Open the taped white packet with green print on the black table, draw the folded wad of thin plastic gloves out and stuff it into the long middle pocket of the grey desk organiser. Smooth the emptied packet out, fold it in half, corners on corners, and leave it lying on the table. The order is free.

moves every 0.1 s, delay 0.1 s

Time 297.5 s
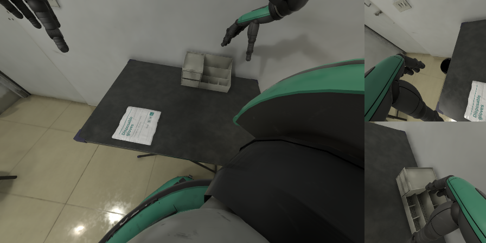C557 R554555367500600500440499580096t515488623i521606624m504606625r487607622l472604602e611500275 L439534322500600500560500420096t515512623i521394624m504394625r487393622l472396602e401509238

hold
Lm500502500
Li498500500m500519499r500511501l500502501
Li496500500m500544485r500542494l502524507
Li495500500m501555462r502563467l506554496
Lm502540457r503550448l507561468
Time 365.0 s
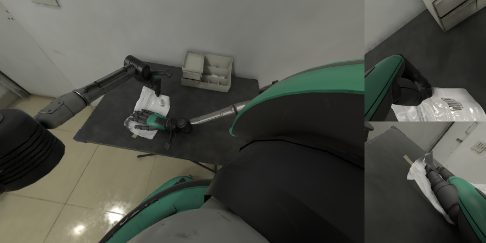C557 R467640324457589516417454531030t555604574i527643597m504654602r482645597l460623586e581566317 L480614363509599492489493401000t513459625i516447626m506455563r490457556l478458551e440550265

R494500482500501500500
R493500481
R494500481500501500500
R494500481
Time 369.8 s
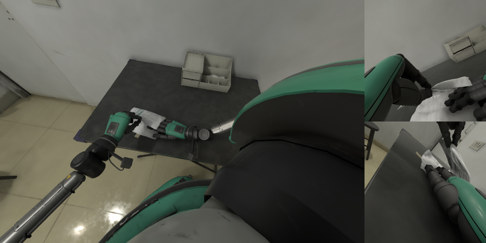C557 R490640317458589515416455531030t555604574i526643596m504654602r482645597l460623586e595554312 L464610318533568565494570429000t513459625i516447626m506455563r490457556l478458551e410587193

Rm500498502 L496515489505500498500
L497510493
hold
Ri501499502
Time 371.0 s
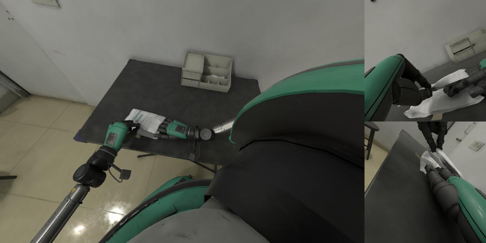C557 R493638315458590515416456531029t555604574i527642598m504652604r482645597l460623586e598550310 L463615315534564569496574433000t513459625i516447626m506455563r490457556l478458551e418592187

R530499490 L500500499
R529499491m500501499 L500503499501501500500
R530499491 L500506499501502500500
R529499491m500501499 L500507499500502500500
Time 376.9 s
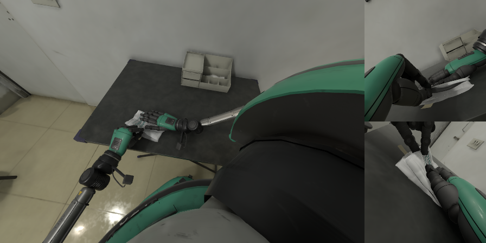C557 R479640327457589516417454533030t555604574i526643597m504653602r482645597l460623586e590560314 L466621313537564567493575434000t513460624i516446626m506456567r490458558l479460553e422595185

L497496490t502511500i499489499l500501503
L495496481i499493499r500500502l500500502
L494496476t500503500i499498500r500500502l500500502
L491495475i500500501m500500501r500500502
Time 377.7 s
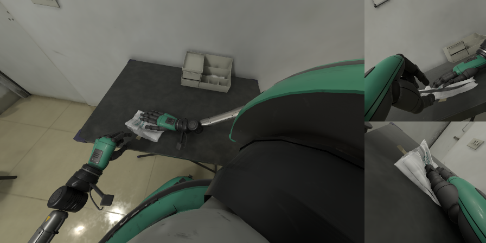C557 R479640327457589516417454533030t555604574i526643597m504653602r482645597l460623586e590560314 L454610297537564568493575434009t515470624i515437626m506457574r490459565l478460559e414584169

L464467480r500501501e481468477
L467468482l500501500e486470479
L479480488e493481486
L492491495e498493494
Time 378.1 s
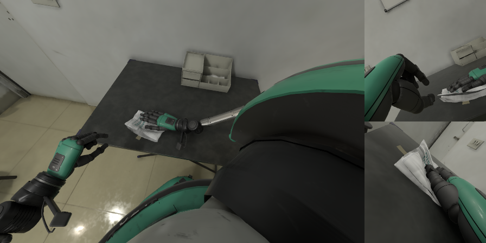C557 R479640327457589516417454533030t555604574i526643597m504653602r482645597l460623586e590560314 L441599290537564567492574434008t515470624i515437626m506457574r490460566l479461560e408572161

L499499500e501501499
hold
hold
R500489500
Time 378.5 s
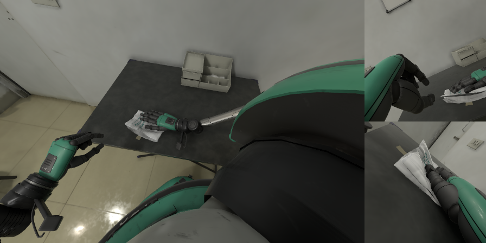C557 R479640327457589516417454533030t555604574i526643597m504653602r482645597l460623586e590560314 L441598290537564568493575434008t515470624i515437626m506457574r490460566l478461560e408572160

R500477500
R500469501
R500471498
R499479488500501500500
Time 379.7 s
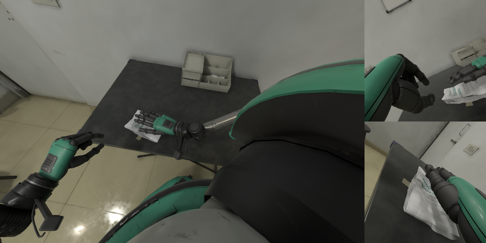C557 R478627315458589518418455535030t555604574i526643597m504653602r482645597l460623586e592555314 L441598290537564568493575434008t515470624i515437626m506457574r490460566l478461560e408572160

R469511491498500495500
R473514491
R489515496
R499516499
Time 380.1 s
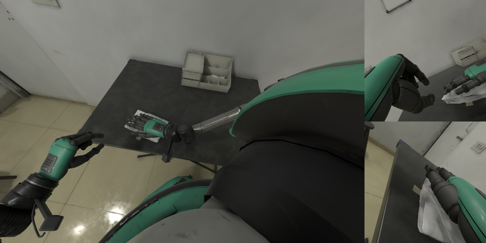C557 R470632313463591516416459536030t555604574i526643597m504653602r482645597l460623586e585563316 L441598290537564568493575434008t515470624i515437626m506457574r490460566l478461560e408572160

R500515499
R500515500
R500513499
R500499499
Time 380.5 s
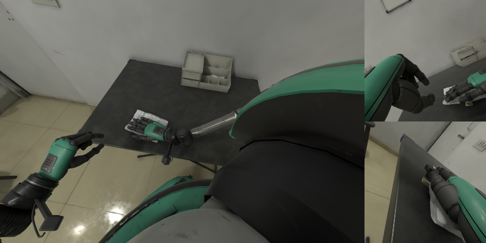C557 R469637313462591516416459536030t555604574i526643597m504653602r482645597l460623586e583566315 L441598290537564568493575434008t515470624i515437626m506457574r490460566l478461560e408572160

R501484500
R501474501
R504475500
R522482501
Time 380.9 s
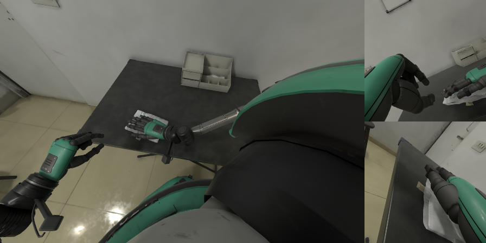C557 R470630313462591516416459536030t555604574i526643597m504653602r482645597l460623586e585562316 L441598290537564568493575434008t515470624i515437626m506457574r490460566l478461560e408572161

R542492503
R555498504
R557499504
R556498503
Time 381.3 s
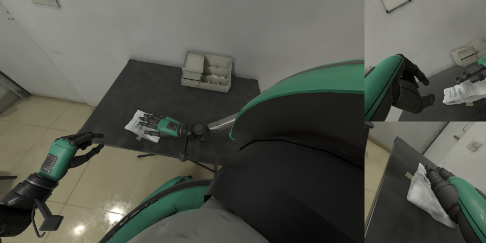C557 R486628314462591517416459536030t555604574i526643597m504653602r482645597l460623586e595552313 L441598290537564568493575434008t515470624i515437626m506457574r490460566l478461560e408572160

R552499503
R534499502499500499500
hold
hold
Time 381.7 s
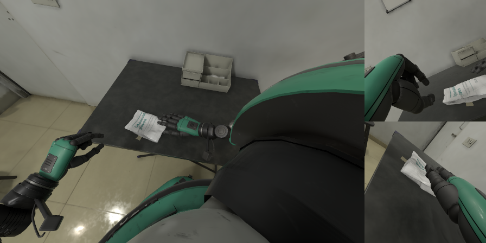C557 R503628315462591516416459536030t555604574i526643597m504653602r482645597l460623586e604536308 L441598290537564568493575434008t515470624i515437626m506457574r490460566l478461560e408572161

hold
R500500500
hold
hold
R497510505501500501500
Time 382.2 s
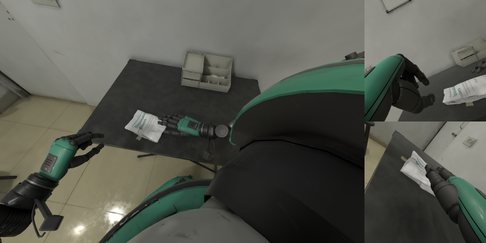C557 R503628315463591516416459536030t555604574i526643597m504653602r482645597l460623586e604536308 L441598290537564568493575434008t515470624i515437626m506457574r490460566l478461560e408572161

R494520509501500502500
R495523507
R498519503
R500517501
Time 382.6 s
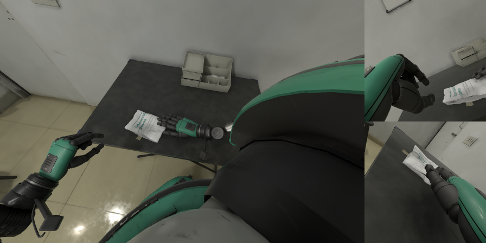C557 R502635317461591517417458536030t555604574i526643597m504653602r482645597l460623586e601543309 L441598290537564568493575434008t515470624i515437626m506457574r490460566l478461560e408572160

R501513500
R501501500
R501487500
R500478500
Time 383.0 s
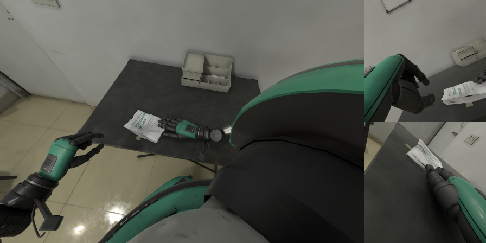C557 R502637317461591517417458536030t555604574i526643597m504653602r482645597l460623586e601544309 L441598290537564568493575434008t515470624i515437626m506457574r490460566l478461560e408572160

R503476500
R515475502500499499500
R529474503499498499500
R538473504499497499500
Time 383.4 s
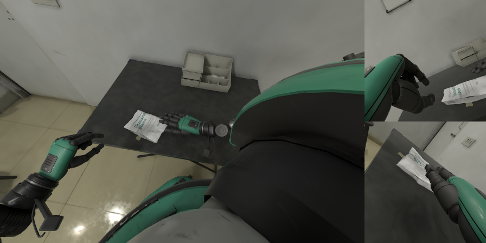C557 R508627318462591516416458535030t555604574i526643597m504653602r482645597l460623586e605532307 L441598290537564568493575434008t515470624i515437626m506457574r490460566l478461560e408572160

R540474503499497498500e510450478
R540474503499497498500e506450477
R539473504499497498500e500449478
R540474504499497498500e492449483
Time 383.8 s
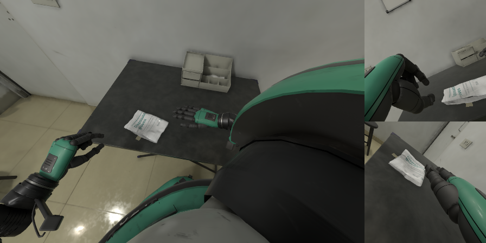C557 R523616319463592514414461531030t555604574i526643597m504653602r482645597l460623586e607511298 L441599290537564568493575434008t515470624i515437626m506457574r490460566l478461560e408572161

R536476503499497498500
R523484502
R509494501
hold
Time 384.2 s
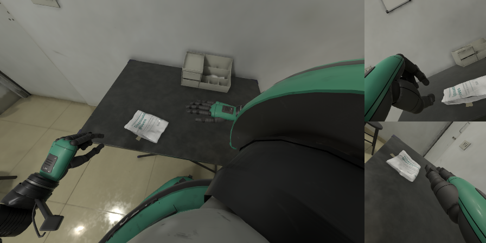C557 R533610320464593512412462529030t555604574i526643597m504653602r482645597l460623586e604499294 L441599290537564568493575434008t515470624i515437626m506457574r490460566l478461560e408572161

hold
hold
hold
hold
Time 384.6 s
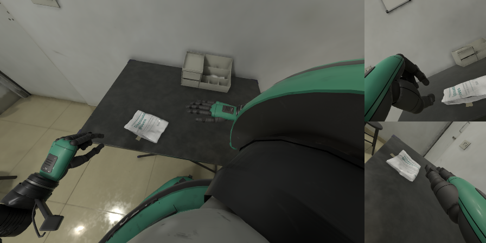C557 R533610320464593512412462529030t555604574i526643597m504653602r482645597l460623586e603499294 L441599290537564568493575434008t515470624i515437626m506457574r490460566l478461560e408572161

hold
hold
hold
hold
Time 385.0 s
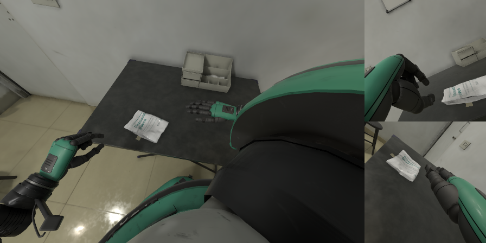C557 R533610320464593512412462529030t555604574i526643597m504653602r482645597l460623586e603499294 L441599290537564568493575434008t515470624i515437626m506457574r490460566l478461560e408572161

hold
hold
hold
hold
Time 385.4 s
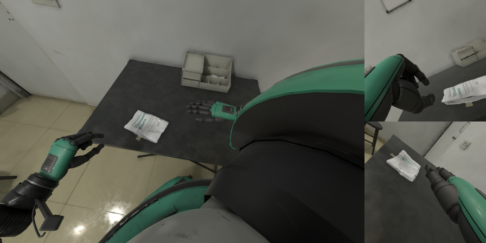C557 R533610320464593512412462529030t555604574i526643597m504653602r482645597l460623586e603499294 L441599290537564568493575434008t515470624i515437626m506457574r490460566l478461560e408572161

done
